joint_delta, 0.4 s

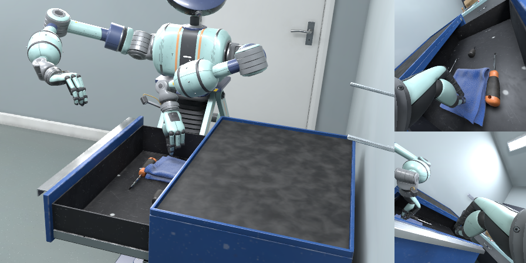R joints 127 61 -142 98 -151 -39 -114, 574 -217 227, 30 64 -71, 31 64 70, 0, tips 15 41 124, 22 51 126, 4 50 125, -12 51 122. L joints 106 17 -116 114 68 -93 138, 492 73 63, 2 2 -100, -77 -64 -3, 0, tips 15 -40 124, 17 -54 126, 7 -44 74, -10 -40 66. Torso joints 322. Camera 1979 574 779, -89 -25 -38, -29 96 6

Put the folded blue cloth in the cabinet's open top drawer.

R500500500501500501500500t500504499i499497498m500500499r500501500 L491494497505494497515500t500505500i499496500m500500501r500500501
